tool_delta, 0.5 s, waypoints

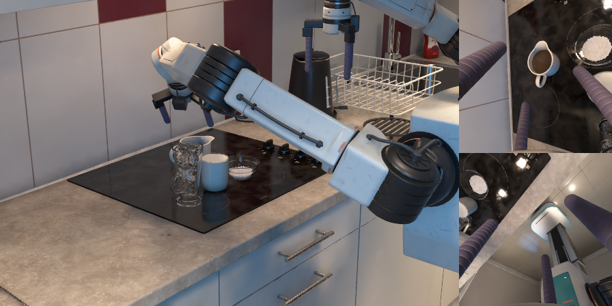R 260 449 1847, 0 100 0, 66 0 75, 116. L -106 565 1887, 12 71 69, 77 38 -52, 116. Camera 1655, 0 34 94, 100 1 0

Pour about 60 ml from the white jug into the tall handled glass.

R500500500 L488504544506502490500
